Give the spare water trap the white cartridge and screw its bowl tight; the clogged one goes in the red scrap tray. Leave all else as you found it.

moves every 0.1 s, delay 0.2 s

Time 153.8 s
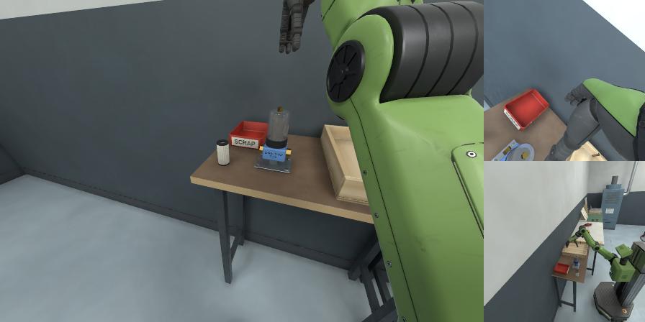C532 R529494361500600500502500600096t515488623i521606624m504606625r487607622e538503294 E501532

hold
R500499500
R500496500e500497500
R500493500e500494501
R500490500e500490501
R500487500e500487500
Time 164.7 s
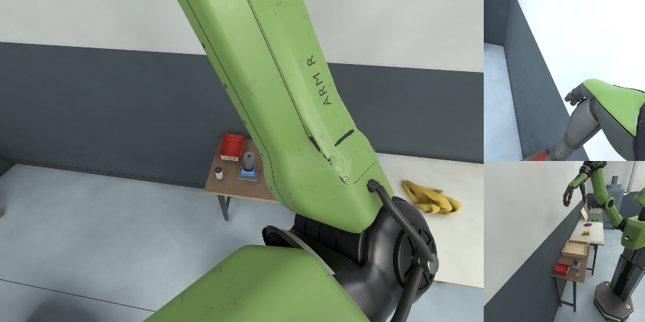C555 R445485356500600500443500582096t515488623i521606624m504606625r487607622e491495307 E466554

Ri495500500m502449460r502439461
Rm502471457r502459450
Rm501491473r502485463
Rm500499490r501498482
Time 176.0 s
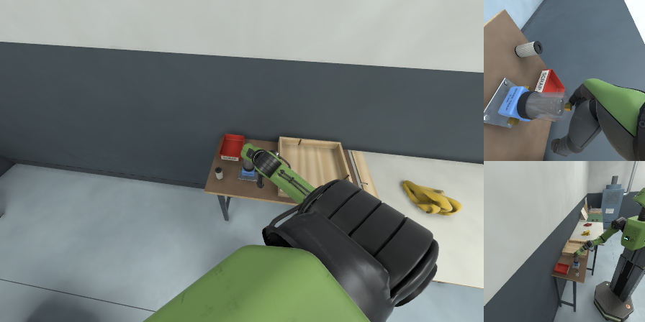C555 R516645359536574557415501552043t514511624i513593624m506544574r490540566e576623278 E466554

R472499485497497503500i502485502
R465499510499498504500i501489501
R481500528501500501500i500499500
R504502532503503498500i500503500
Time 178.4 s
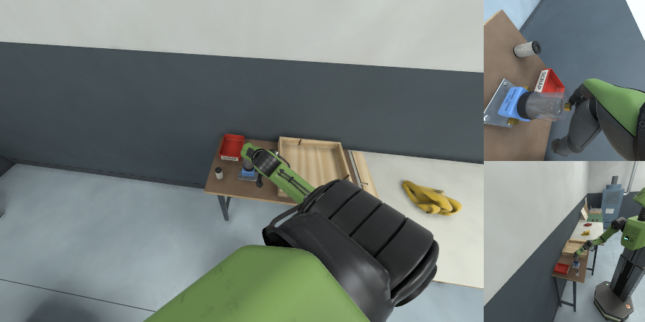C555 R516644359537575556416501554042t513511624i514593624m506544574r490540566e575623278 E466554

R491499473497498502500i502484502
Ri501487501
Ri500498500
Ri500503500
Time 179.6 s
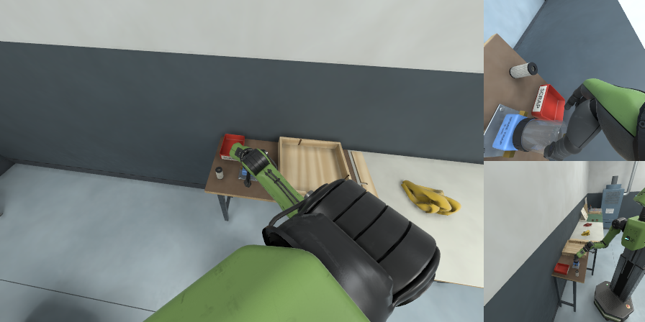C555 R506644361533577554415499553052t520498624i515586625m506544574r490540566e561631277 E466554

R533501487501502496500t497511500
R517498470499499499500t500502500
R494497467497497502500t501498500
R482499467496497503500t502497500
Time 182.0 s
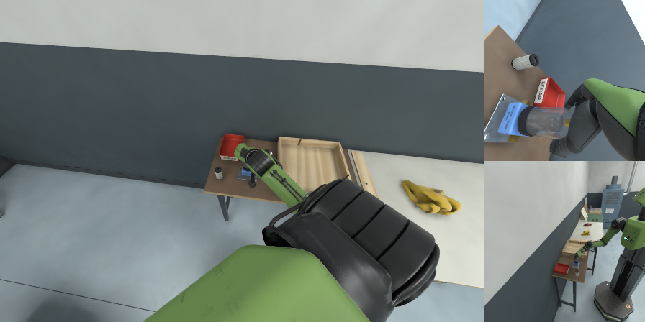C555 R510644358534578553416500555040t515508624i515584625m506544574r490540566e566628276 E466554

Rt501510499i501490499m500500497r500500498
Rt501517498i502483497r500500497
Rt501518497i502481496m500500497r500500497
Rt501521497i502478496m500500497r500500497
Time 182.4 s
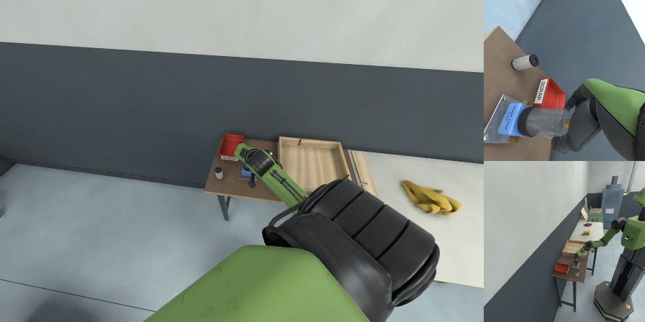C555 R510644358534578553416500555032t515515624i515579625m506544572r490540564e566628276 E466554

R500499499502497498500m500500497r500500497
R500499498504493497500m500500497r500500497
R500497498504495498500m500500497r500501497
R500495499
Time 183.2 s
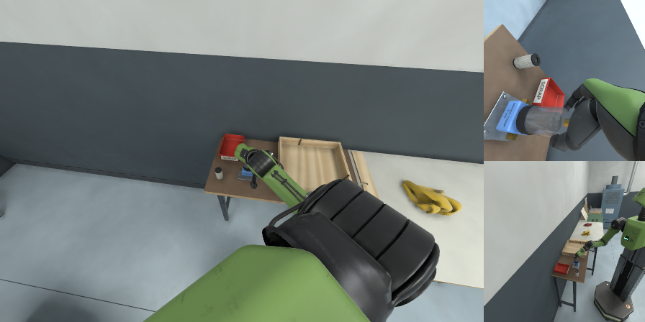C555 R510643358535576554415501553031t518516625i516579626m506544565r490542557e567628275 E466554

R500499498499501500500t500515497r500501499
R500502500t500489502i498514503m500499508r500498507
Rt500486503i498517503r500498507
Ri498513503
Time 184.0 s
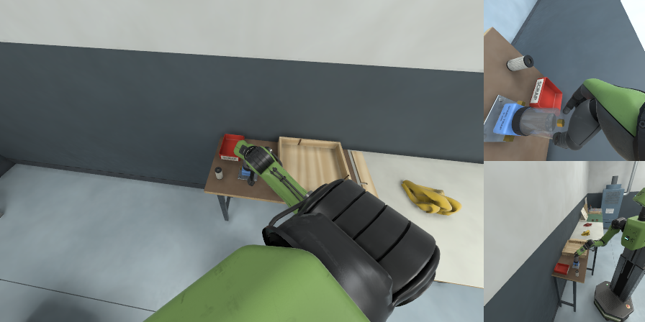C555 R510640358535578552418500557024t515520624i515576626m506544571r490540565e565628278 E466554

Ri500509500m500500501
Rt500495500
hold
hold
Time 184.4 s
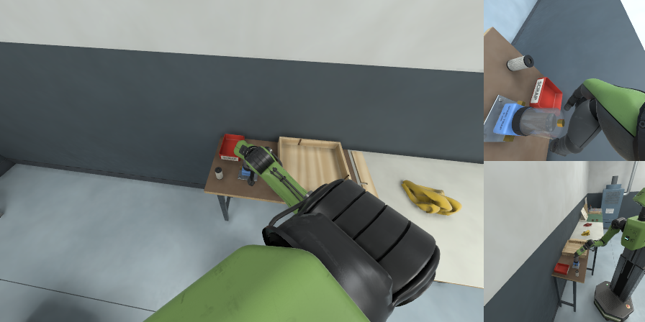C555 R510640358535578552418500557039t515509624i515584625m506543574r490540566e565628278 E466554

R500503500
R500509499500499500500
R500511499500498500500
R500508499
R503503496
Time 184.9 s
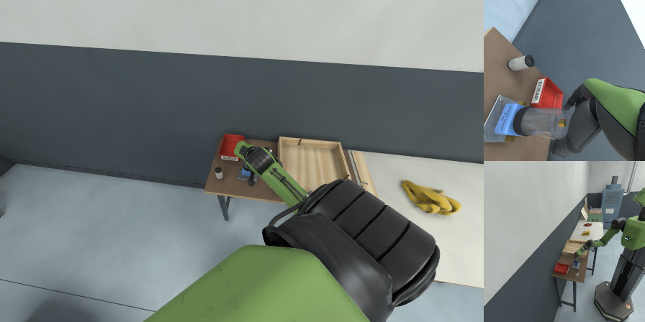C555 R510642358535578552417500556041t515508624i515586625m506543574r490540566e566628277 E466554

R508501491499500499500
R507500487
R501500485499499500500
R497500482498498501500i501492500
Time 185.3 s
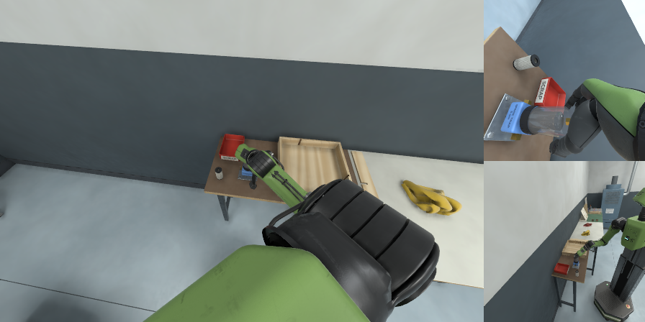C555 R511644356535578552417500555043t515508624i515588625m506543574r490540566e569627275 E466554

R496500481498498501500i501490500
R484500494498498502500i501490500
R468500514499498504500i500493500
R475500528501500502500i500500501
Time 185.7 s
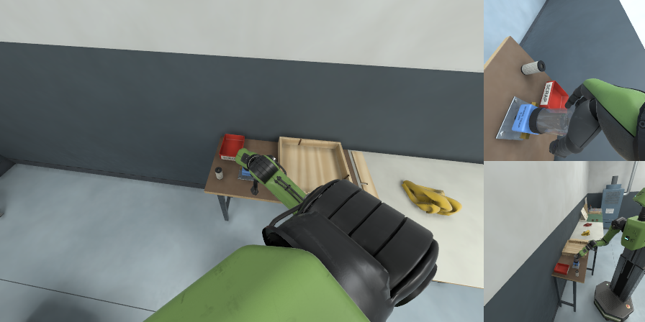C555 R511644350533579551415501553043t515508624i515588625m506543574r490540566e570628271 E466554

R500501531503502498500i500503500
R518501531504504496500i500503500
R521502533504504497500t497505500
R526501516503503497500
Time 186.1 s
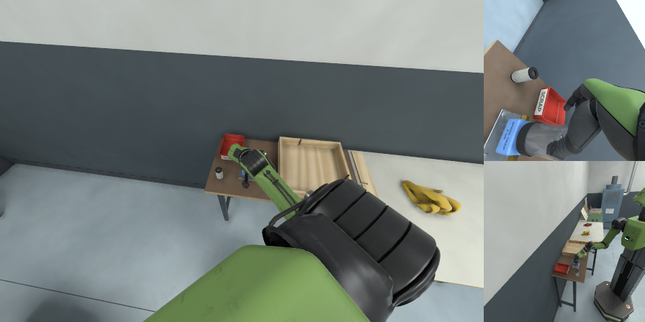C555 R504643358532579552416499554044t517504624i515584625m506543574r490540566e560631276 E466554

R534500488502502496500
R522499471500500498500
R499498470498498502500
R483499484497498503500t501500500
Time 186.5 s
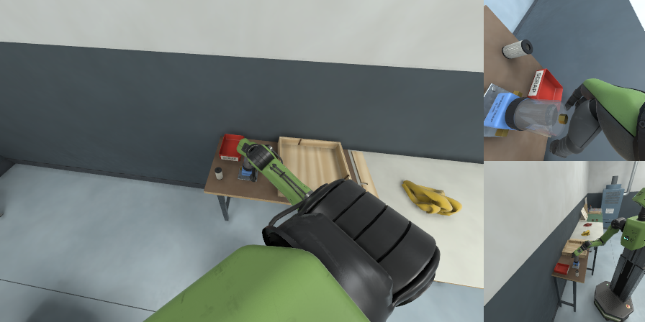C555 R515644363539575553418501557041t515508624i515585625m506543574r490540566e571625279 E466554

R479501501
R484501507499499501500
R493500504
hold
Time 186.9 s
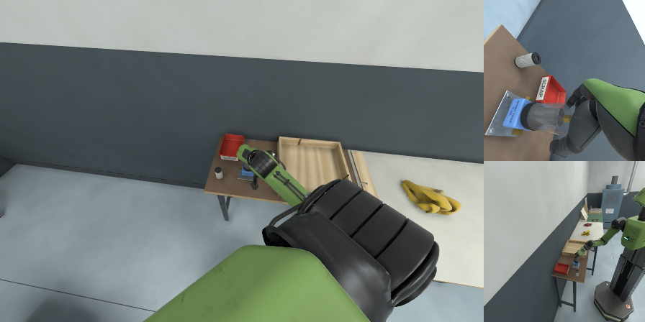C555 R511644357535578552417500555041t515509624i515586625m506543574r490540566e568627276 E466554

hold
hold
Rt500502500i500498500
Rt500510500i500489500
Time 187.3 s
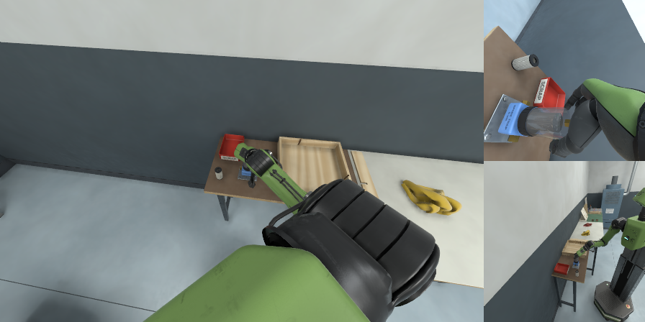C555 R509644358535578552417500555041t515509624i515585625m506543574r490540566e566628277 E466554

Rt500504500i500496500r500500499
Rt500510499i500490499m500500498r500500498
Rt501516498i502484498m500500497r500500497
Rt501519497i502480497m500500497r500500497
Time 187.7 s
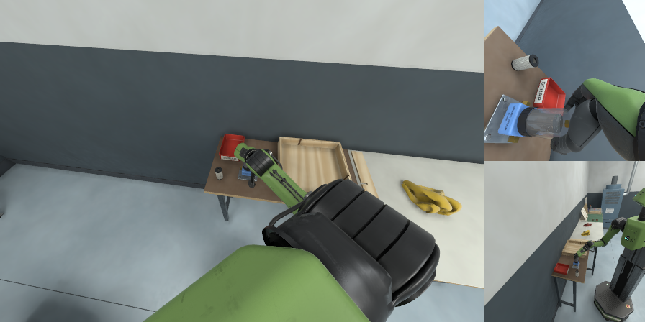C555 R510644358535578552417500555034t515513624i515580625m506543574r490540566e566628276 E466554

Rt501521497i502479497m500500497r500500497
R500500499502497499500m500500497r500500497
R501500499504494497500m500500497r500500497
R501498499504494497500m500500497r500500497
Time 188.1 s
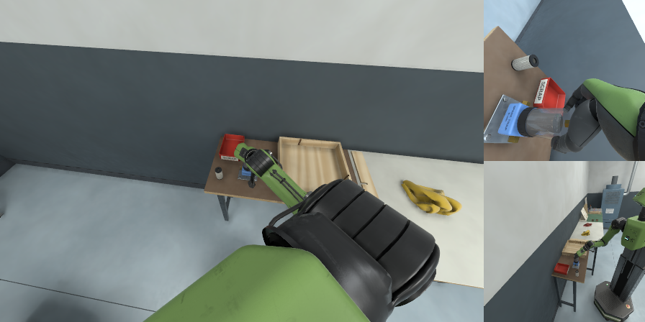C555 R510644358535578552417500555031t515514624i515579625m506544571r490541562e566628276 E466554

R500496499
R500495500500501500500i502479496m500500497r500501497
R500494500498504501500
R499493501497505502500m500500497
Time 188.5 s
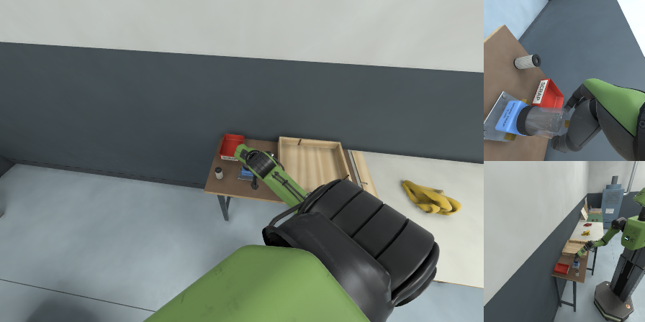C555 R510643358533574558413500550031t515515624i515579625m506544567r490541559e568627275 E466554

R499493501497505502500m500501498r500501499
R500494500498504502500
R500496500499502501500
hold
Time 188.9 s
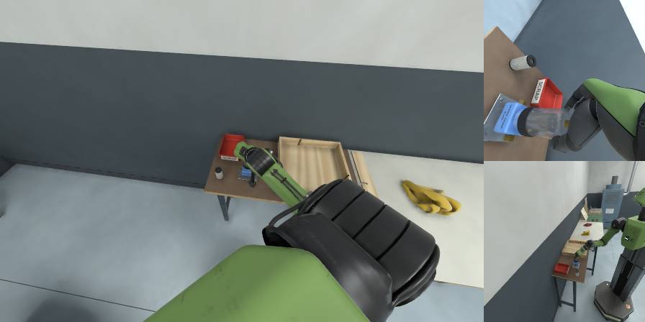C555 R510641358535577553416500555032t515515624i515579625m506544563r490542556e566628277 E466554

hold
R500486500500502500500
R499473500500504500500
R499466501500505500500
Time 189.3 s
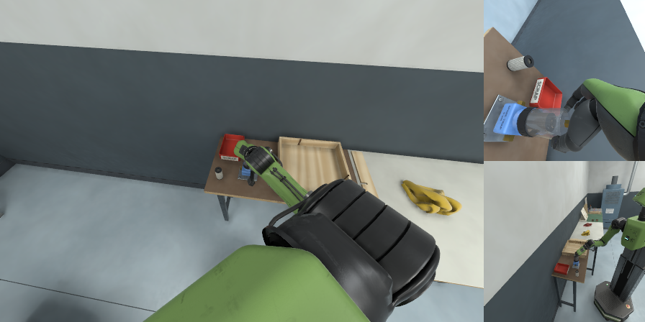C555 R510640358535578552417500556032t515515624i515579625m506545563r490542556e565628278 E466554

R500467502499506500500
R505471507500507500500
R510478513500509500500
R516489520500511500500
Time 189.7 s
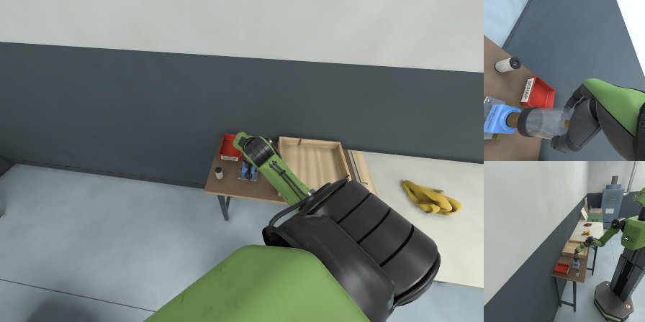C555 R510628358539578549422500562032t515515624i515579625m506545563r490542556e561627286 E466554

R520501525500511499500
R523516528500510499500
R523528528500508500500
R523537526500505500500
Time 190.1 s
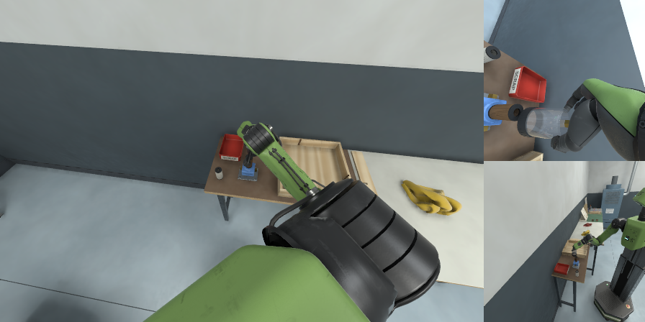C555 R516623366546578543431500573032t515515624i515579625m506545563r490542556e562623295 E466554

R522541524
R521543523
R519542521
R515539517
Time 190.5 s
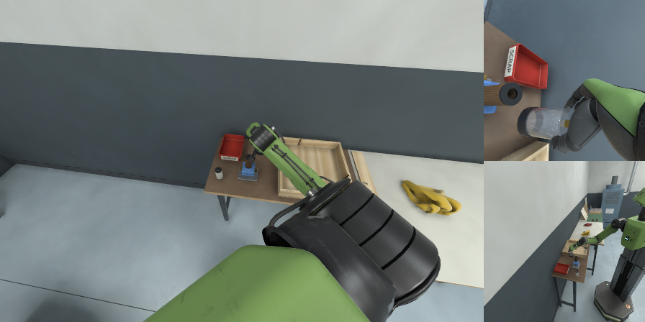C555 R524635376549578539437501578032t515515624i515579625m506545563r490542556e570620294 E466554

R512536513500497501500
R507531508501496500500
R503525503501495500500
R501518500500496500500
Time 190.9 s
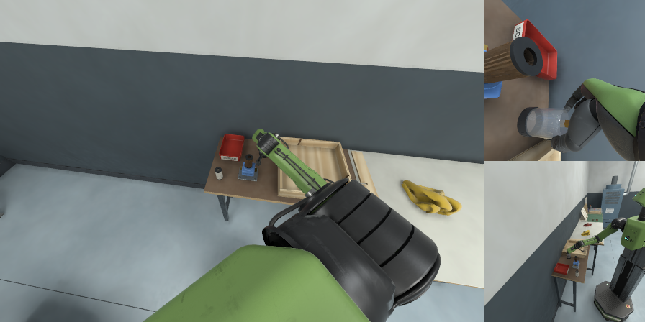C555 R532653384549578539437501577032t515515624i515579625m506545563r490542556e572620292 E466554

R500512499
R499506499500499500500
hold
hold
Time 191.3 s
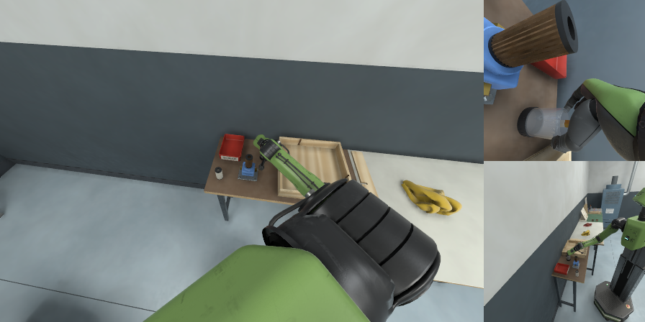C555 R533662386547578542433500574032t515515624i515579625m506545563r490542556e572621290 E466554

hold
R500501500t502516498i502484498r500501500
R500502500t501505500i501495500r500501500
R500501500t500499500i500501500r500499500
R500498500t500498500i500502500r500499500
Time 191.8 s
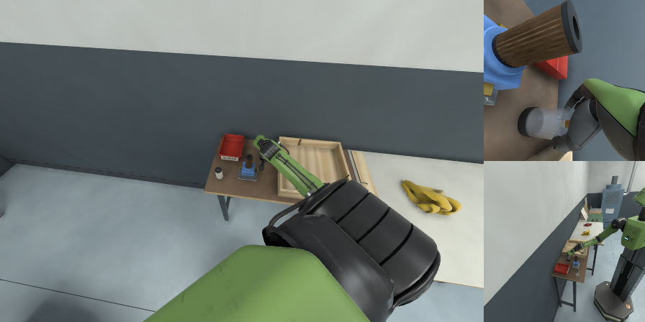C555 R533662386546578542432500574032t515514624i515579625m506545563r490543556e572621290 E466554

R498488498500502500500t500497500i500503500
R495478495t500496500i500504500
R488474487t500494500i500506500m500499505r500499504
R482477478500497500500m500498507r500499505
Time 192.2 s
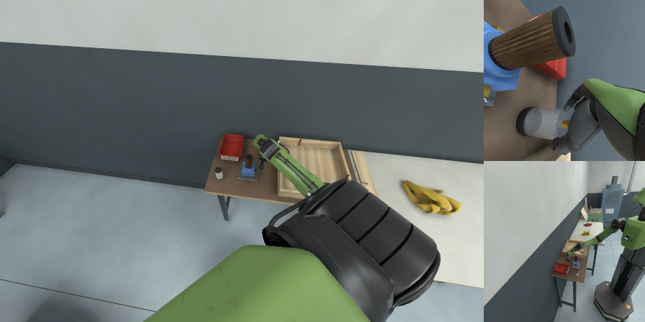C555 R532659385547578542433500575037t514511625i515582626m506545563r490542556e572621290 E466554

R477481470500493500500t501497500m500499507r500500506
R473484466500491500500t501499500m500500506r500499506
R472485465500490500500
R472486464500489500500r500499503
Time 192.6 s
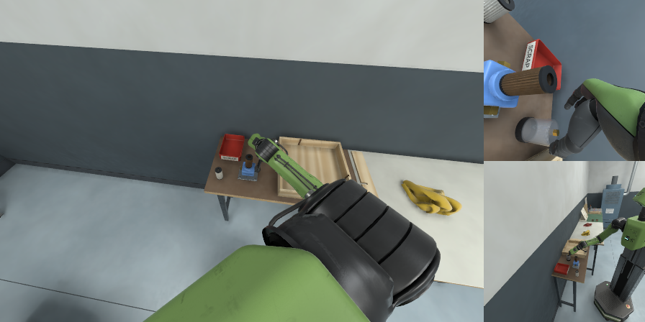C555 R524650375544578545429500570044t515506625i515587625m506543571r490541562e573621288 E466554

R474488467500490500500m500500501
R476489470500491500500
R480491476500492500500
R484493481500494500500
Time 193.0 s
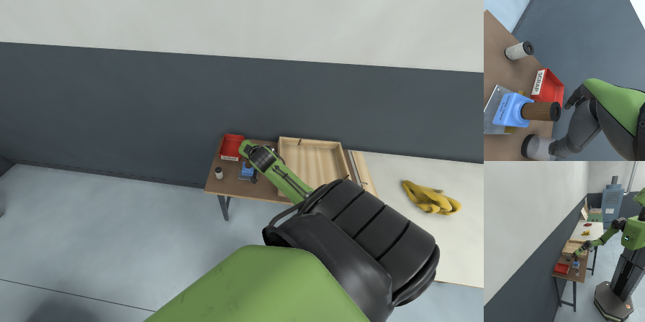C555 R513644361537578551419500559044t515506625i515587625m506543574r490540566e570625280 E466554

R490496488499496500500
hold
R499500500500500500500
hold
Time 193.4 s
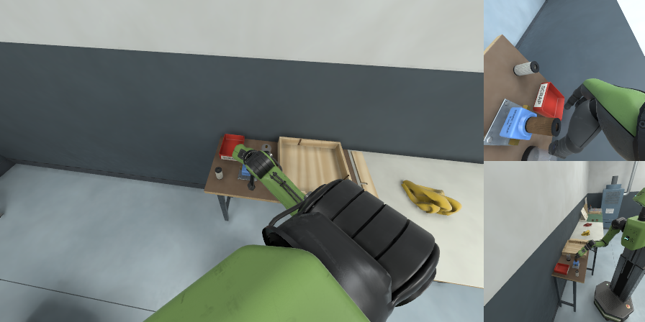C555 R508641355533578554415500553044t515506625i515587625m506543574r490540566e565629275 E466554

R501502501t500503500i500496500
R503511504t500511500i500488500
R505520507
R505520508t500510500i500488500
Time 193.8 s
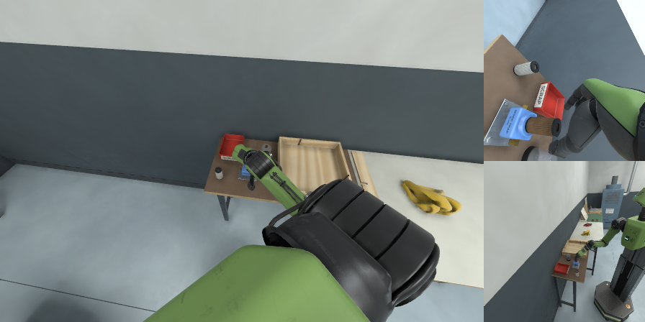C555 R508642355533578554415500553041t515508625i515585626m506543574r490540566e565629274 E466554

R504515507t500509500i500488500
R502508504t499509500i500487500
Rt500510500i500494500
Rt500505499
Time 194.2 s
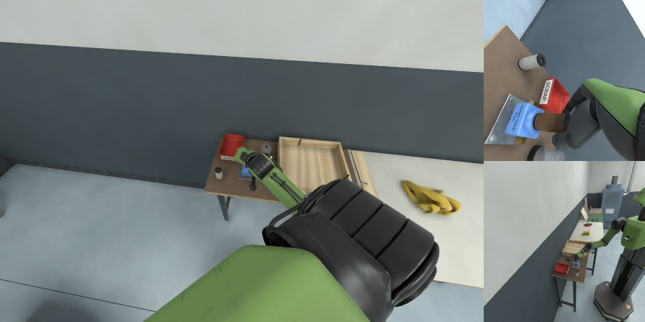C555 R510649358533578553415500553020t515521625i515569626m506543574r490540566e567628274 E466554

R500500499i501492498r500500499
Rt501508498i502485496m500500497r500500497
Rt501512497i502483495
Rt501513497m500500497r500500497
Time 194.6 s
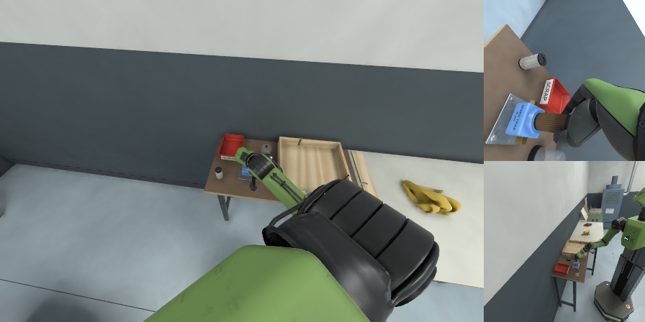C555 R510650358533578554415500553016t515523625i515567626m506543574r490540565e567628274 E466554

Rt501515496i503483495m500500497r500500497
Rm500500497r500500497
R500499500m500500497r500500497
R500493500500501500500m500500497r500501497
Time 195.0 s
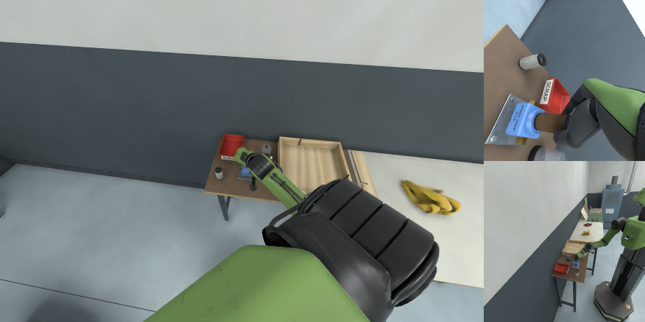C555 R510650358533578554415500553015t515524624i515565626m506543570r490540562e567628274 E466554

R500486500500502500500
R500481500500503500500m500500497r500501498
R500481500
R499487500500502499500
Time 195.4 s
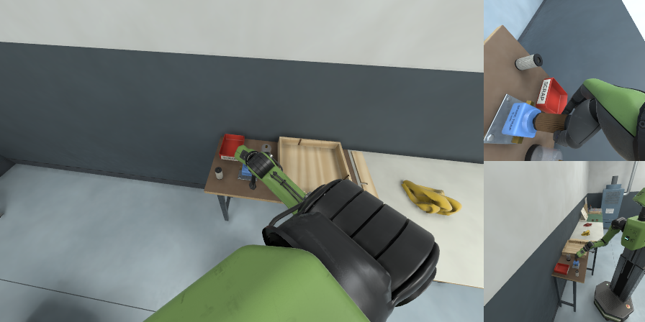C555 R510646358534578553416500554015t515524624i515565626m507543566r490541558e567628275 E466554

Rm500501499r499501499
R500499500
R500500500500500500500
R499500502
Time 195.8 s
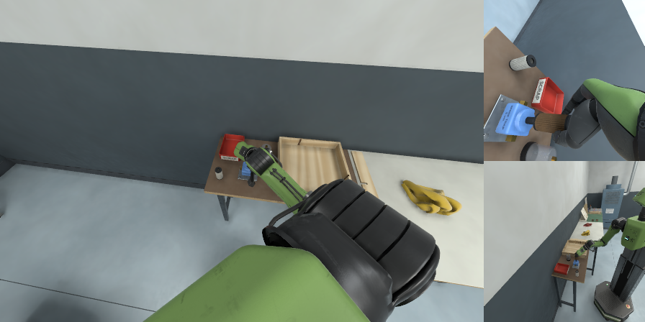C555 R510642358535578552417500556016t515524624i515565626m507544564r489542556e566628277 E466554

R494501511
R487503523500501500500
R481506535
R478509541
R478512543
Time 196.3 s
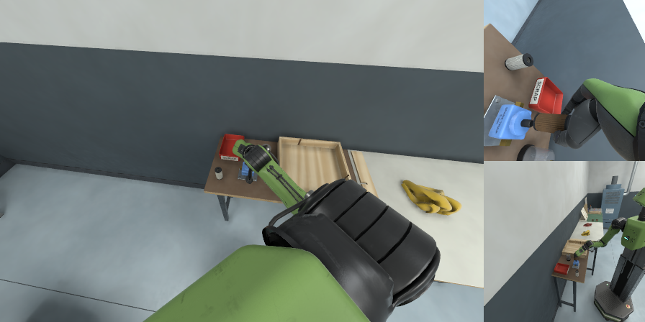C555 R507642363536578552417500556016t515524624i515565626m507544563r489542556e561629280 E466554

R478514542501499500500
R479514541501498500500
R480514538
R481516536
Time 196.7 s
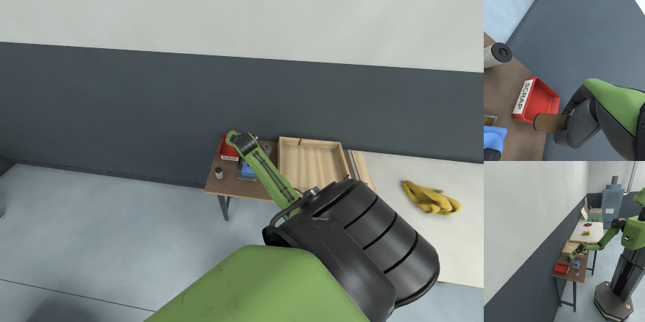C555 R498647380536578552417501556016t515524624i515565626m507544563r489542556e546629290 E466554

R483519532500498500500
R487524524
R490528516501498501500
R495529509501498501500
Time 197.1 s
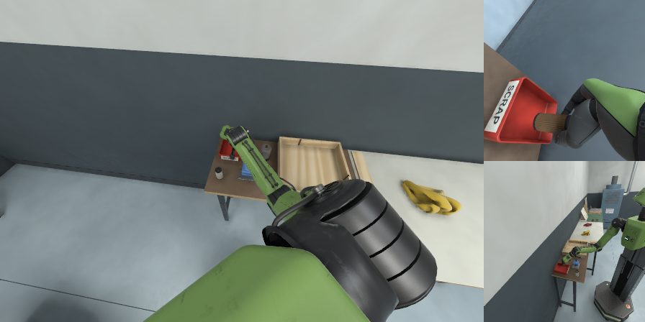C555 R491654396535578552416501555016t515524624i515565626m507544563r489542556e535626299 E466554

R498525503
R499518500
R500512499500499500500
R500506499
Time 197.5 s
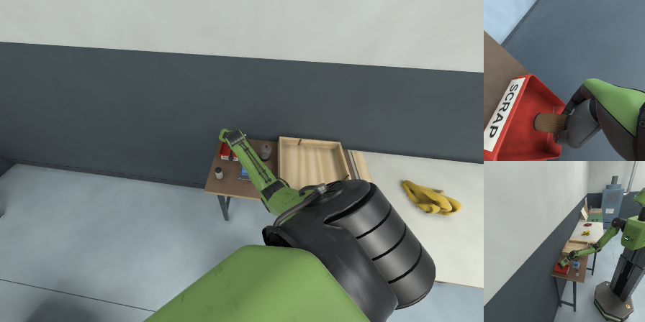C555 R488665401533578553415500553016t515524624i515565626m507544563r489542556e530625301 E466554

hold
hold
hold
R500501500t501507499i501491498
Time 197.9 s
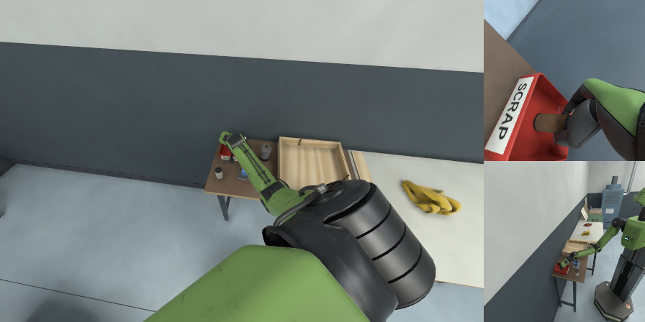C555 R488668400533578554415500552016t515524624i515565626m507544563r489542556e530625301 E466554

Rt501500500i500499500
R500500500t500498500i500501500
R500498499t500497500i500502500
R498488496t500497500i500503500
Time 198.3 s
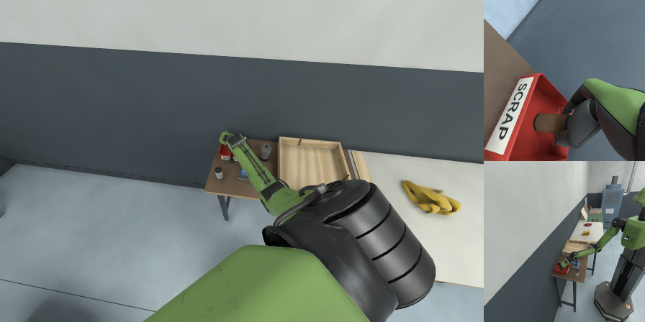C555 R488668400533578554415500552018t515522624i515566626m507544563r489542556e530625301 E466554

R496479491t500493500i500510500m500499503r500499502
R493479482500498500500t500486500i500517499m500500506r500499505
R491485472500496500500t500486500i500517499m500499507r501499505
R489492462500494500500t500492500m500500506r501499506
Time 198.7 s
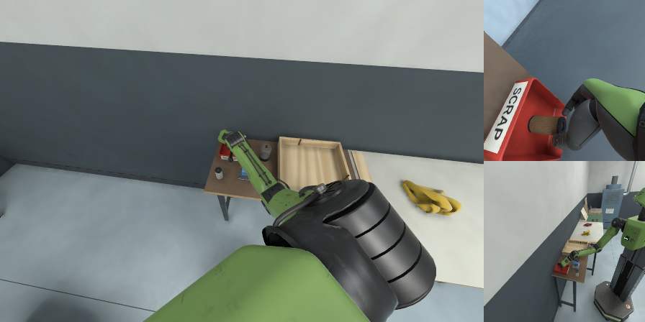C555 R487663398532578554414500552027t515516624i515574626m507544565r489542557e531626300 E466554

R488498455500492500500t500498500i500504500m500500504r500499505
R487502452500492500500m500500503
R486502452500491500500r500500502
R486502452500491500500
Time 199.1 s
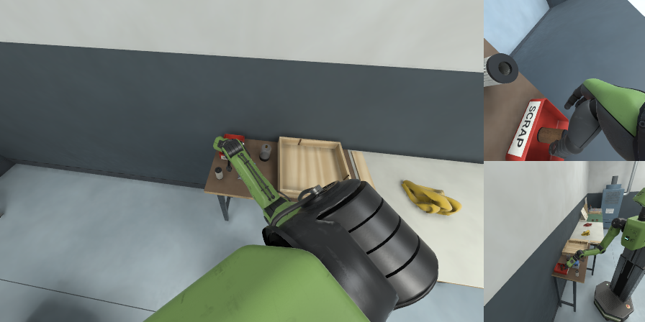C555 R482660381527578557410500543044t515506624i515588625m507543573r490540565e533631289 E466554

R487502453500491500500
R488501457500492500500
R489501461499493500500
R490501468499494500500
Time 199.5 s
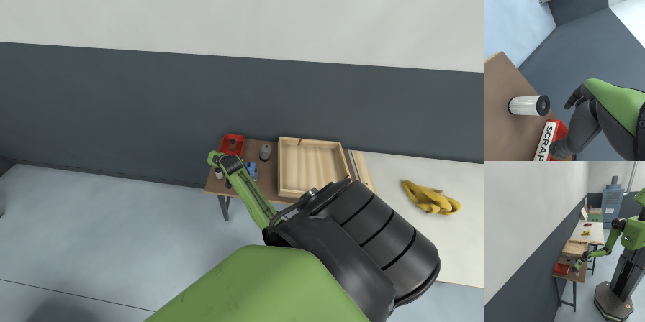C555 R476661362520577560405500531044t515506624i515588625m507543574r490540566e533635272 E466554

R492501474500495500500
R495501485
hold
hold
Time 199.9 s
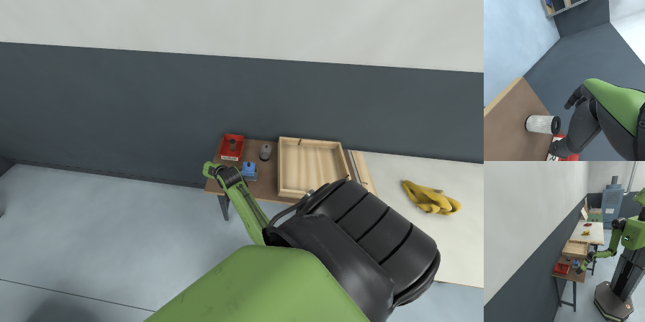C555 R473661349515577561403500524044t515506624i515588625m507543574r490540566e530636259 E466554

hold
hold
R500510505500501500500t500504500i500496500
R501520511500502500500t500511500i500488500
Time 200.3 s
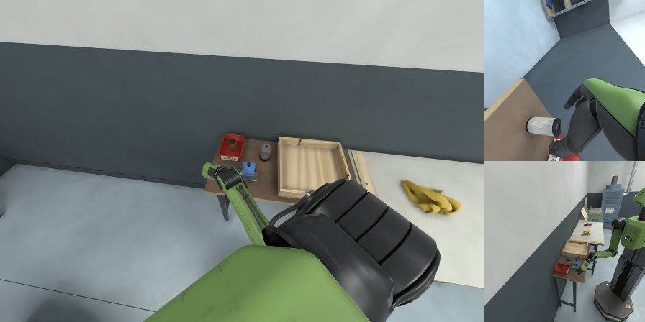C555 R472661349515578561403500524044t515506624i515588625m507543574r490540566e530636258 E466554

R502521513t500511500i500488500
R501516510500501500500t500510500i500488500
R501508505t500509500i500488500
R500502501t500509500i500488500
